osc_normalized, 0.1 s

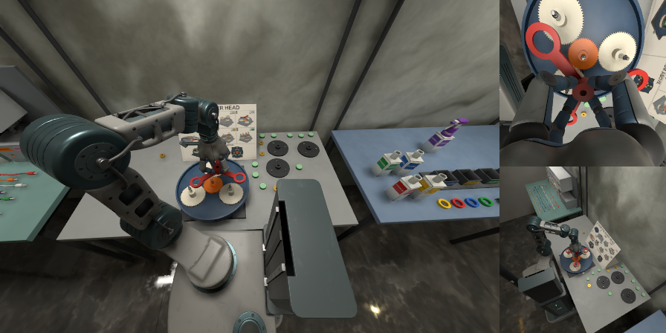R 75 -334 199, -1 0 -100, -70 -72 1, 32, tips 0 -25 156, 26 0 157, 0 26 157, -25 0 157. Base. Head -90 52. Camera -59 88 741, 0 -62 -79, -100 0 0

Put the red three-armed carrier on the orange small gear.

[0.067, 0.001, -0.046, 0.001, 0.000, -0.047, 0.79, 0.000, 0.000, 0.000, 0.000, 0.000, 0.000, 0.000, 0.000, 0.000, 0.000, 0.000, 0.000, 0.000, 0.000, 0.000, 0.000, 0.000]
